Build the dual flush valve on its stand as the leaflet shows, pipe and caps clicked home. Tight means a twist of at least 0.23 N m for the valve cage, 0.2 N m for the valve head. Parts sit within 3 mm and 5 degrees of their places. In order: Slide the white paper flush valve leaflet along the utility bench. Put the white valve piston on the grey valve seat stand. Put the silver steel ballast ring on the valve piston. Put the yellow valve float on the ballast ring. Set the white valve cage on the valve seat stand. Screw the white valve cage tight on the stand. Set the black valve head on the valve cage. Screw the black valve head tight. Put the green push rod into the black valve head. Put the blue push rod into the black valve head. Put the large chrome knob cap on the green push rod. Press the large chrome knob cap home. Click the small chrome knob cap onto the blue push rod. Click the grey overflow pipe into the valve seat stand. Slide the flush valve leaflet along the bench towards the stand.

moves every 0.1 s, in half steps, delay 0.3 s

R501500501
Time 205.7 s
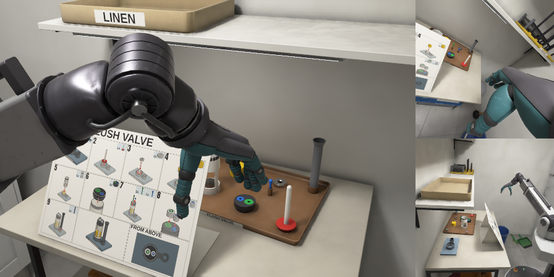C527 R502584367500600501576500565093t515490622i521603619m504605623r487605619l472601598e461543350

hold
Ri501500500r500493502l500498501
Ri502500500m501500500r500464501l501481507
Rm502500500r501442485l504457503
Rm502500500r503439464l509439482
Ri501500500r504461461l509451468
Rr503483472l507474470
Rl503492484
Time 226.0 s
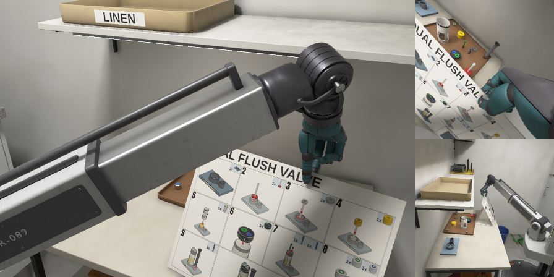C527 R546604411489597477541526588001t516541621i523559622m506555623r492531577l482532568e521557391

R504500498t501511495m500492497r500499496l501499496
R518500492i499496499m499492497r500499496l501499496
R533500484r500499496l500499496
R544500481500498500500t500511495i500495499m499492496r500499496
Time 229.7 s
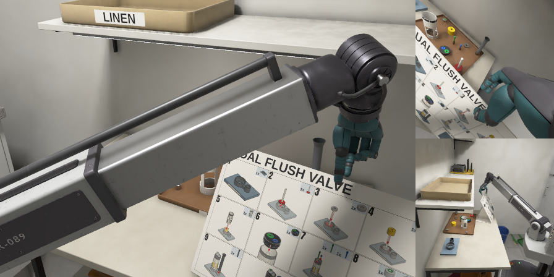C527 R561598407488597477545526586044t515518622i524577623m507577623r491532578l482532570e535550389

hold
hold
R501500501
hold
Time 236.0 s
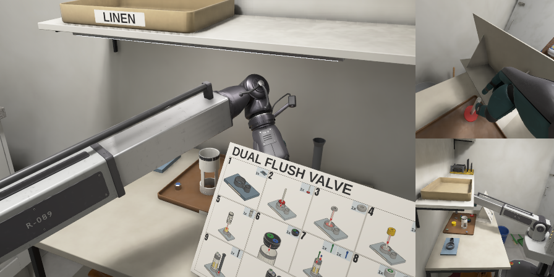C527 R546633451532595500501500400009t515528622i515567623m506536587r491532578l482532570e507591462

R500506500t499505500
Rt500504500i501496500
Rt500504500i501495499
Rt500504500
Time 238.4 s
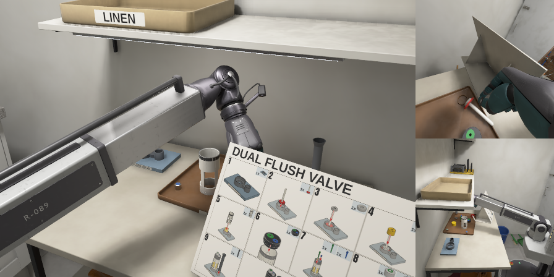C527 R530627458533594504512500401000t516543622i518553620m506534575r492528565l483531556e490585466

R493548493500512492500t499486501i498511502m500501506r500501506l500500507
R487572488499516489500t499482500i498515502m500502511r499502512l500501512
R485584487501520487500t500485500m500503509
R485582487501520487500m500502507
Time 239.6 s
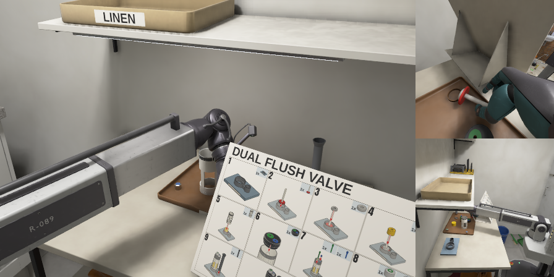C527 R525653454546589496490500401014t515525622i515571623m506536587r491532578l482532570e485610466

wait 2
R518506498500504500500
R532512494500506500500
R532520494
R521524498500502500500t500501500
R511524499500502500500
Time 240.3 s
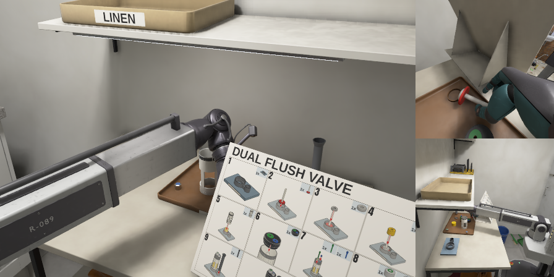C527 R528654453546589494488500401014t515525622i515571623m506536587r491532578l482532570e489611466

R504520498
R501514499
hold
hold
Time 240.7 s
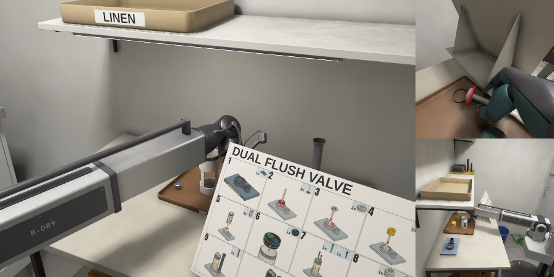C527 R531658453546589494486500401013t515526622i515571623m506536587r491532578l482532570e491615466

Rt500501500
Rt500505500i500497500
hold
Rt500504500i500496500
Rt500504500i501495499
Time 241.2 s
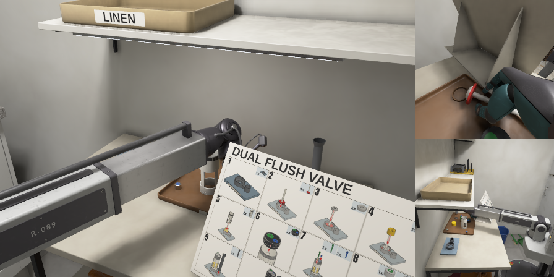C527 R531660453546589494486500401011t515527622i515570623m506536587r491532578l482532570e491616466

Rt500504500i501495499
Rt500504500
Rt500504500i500501500
Ri499503501
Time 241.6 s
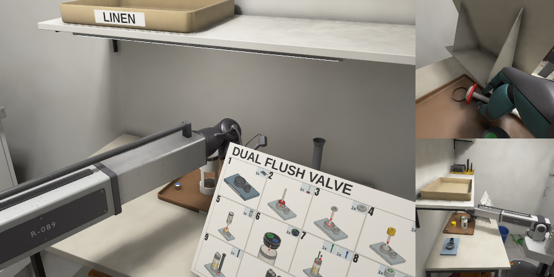C527 R531660453546589494486500401003t515532622i516564622m506536587r491532578l482532570e491616466

Rt499503500
Rt500504500i500501500
Rt500504500i501497500
Rt500504500
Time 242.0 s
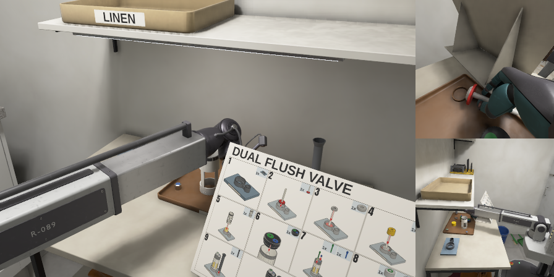C527 R531660453546589494486500401000t515536622i515566623m506536587r491532578l482532570e491616466

Rt500504500i500499500
Rt500505500i500498500
Rt500504498i500497499
Rt501510495i501490498m500498496r500499496l501500498
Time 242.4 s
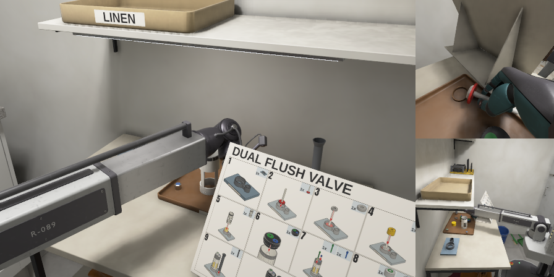C527 R531660453546589494486500401000t515539623i516564623m506537587r491532578l482532570e491616466

Rt502516492i502485496l502499496
Ri502485496m500498496r500499496
Rm500498496r500499496l502499496
Rm500498496r500499496l501499496
Rm500498496r500499496l501499496
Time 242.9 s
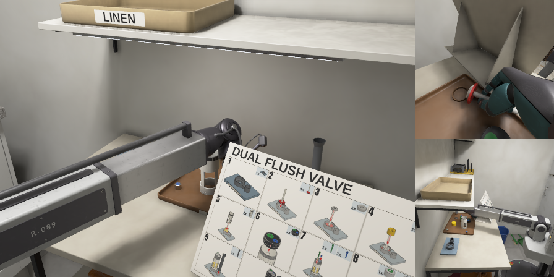C527 R531660453546589494486500401000t516541622i516562622m506536585r491531576l483532567e491616466

Rm500498496r500499496l501499496
Rm500499496r500499496l501500497
Rm501499496r500499496l501500497
Rm501499496r500499496
Rm501499496r500500496l500501498
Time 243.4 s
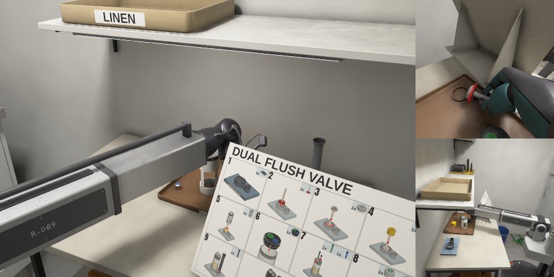C527 R531660453546589494486500401000t516541622i516562622m506535580r492529570l484530560e491616466

hold
Rm500499496r500500496l500501499
Rm500499496
hold
R500496500t501514493m500499496r500500498
R500480500m500499496
R497460500499496501500
R486448503493482510500
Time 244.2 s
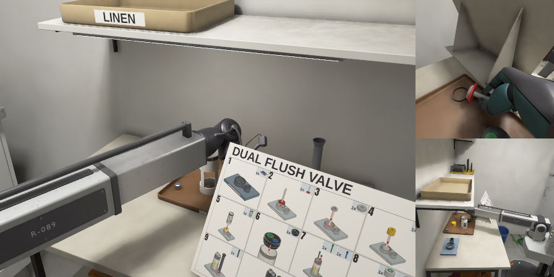C527 R531660453546589494486500401000t516541621i516562622m507533574r492528565l483531557e491616466

R472444510488466522500
R461446516483452531500
R456448519480444533500
R453450519479442535500
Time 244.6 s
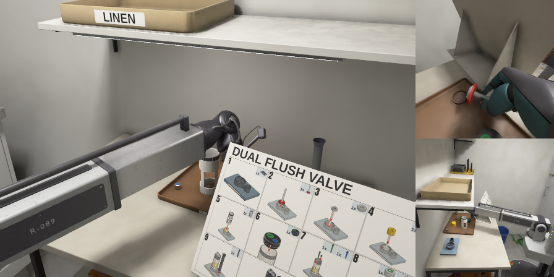C527 R529651454541591495495497400000t515541621i516562622m507532571r492528565l483531556e488607466

R451448521479440538500
R451450521478442536500
R450454525476442535500
R446458532473440532500
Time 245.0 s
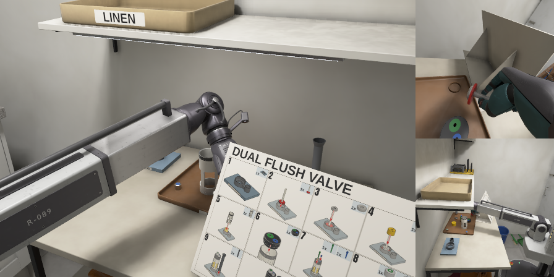C527 R518640458520598494537487408000t515541621i516562622m507532571r492528565l483531556e477596466

R444462538470440530500
R438466544469440526500
R434472551466440520500t501513495i502485496m500500499
R433478556464440516500
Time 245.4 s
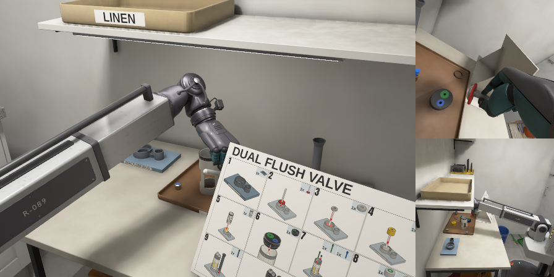C527 R506631463501598480575486435000t515541621i516562622m507532571r492528564l483531556e466588470

R431482561461440510500
R427488566459440506500
R424494569458440502500
R423498573459440498500
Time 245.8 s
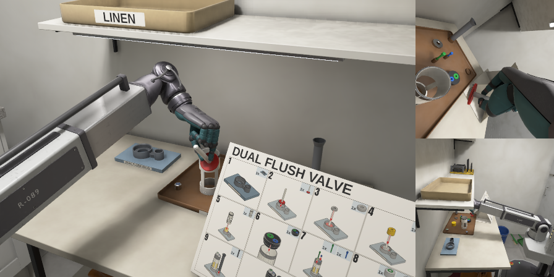C527 R492625473503590456596486477000t515540621i516562622m507532570r492528564l483531556e449587478

R426504576462442495500
R424512580463444493500
R426518584464446492500
R431524588467452492500
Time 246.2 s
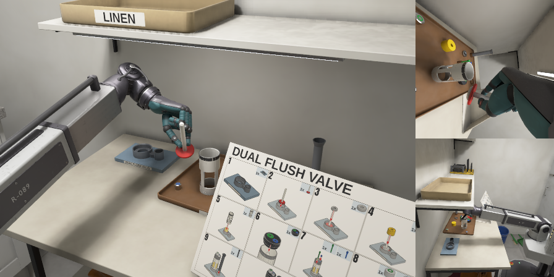C527 R477623488527572436596486525000t515540621i516562622m507533570r492528564l483531556e426592487

R433530591471458493500
R442538591477466495500
R448544590483472498500
R455548591487480499500
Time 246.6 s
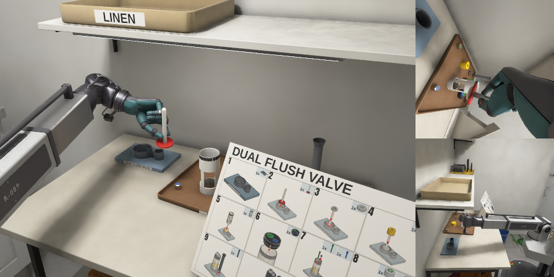C527 R462626506555552435579492561000t515540621i516562622m507533570r492528564l483531556e407602496

R460552591492486500500t502514494
R469552585494492500500
R475550575
R484538556501498501500
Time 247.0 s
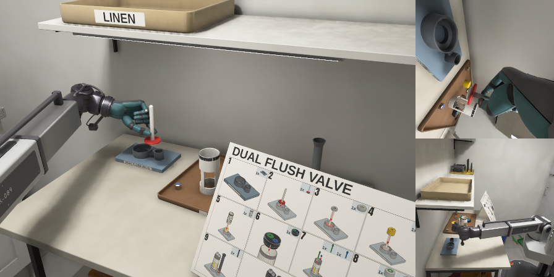C527 R450636528569542441565500576000t515540621i516562622m507533570r492528564l483531556e397611510

R490526537
R495512517
hold
hold
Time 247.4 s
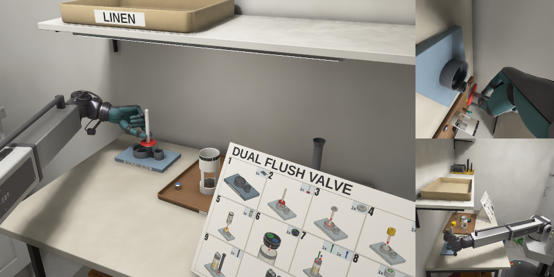C527 R446644540570542442564500577000t515540621i516562622m507533570r492528564l483531556e393619522

R503498500
hold
hold
hold
hold
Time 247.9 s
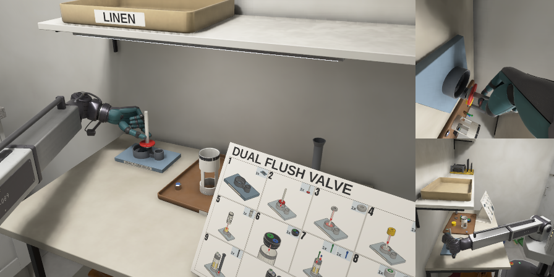C527 R445645541570542442564500577000t515540621i516562622m507533570r492528564l483531556e393619523

R486504509504500498500
R471510517507500498500
R470516518506500497500
R481520512504500498500
R489522506
R499522501
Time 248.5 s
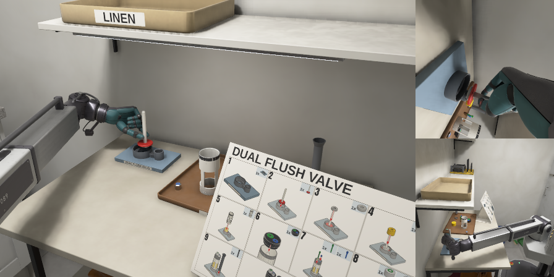C527 R441647544570543443564497577000t515540621i516562622m507533570r492528564l483531556e389621525

R503518500
R503514500
R501508499t503513495
hold
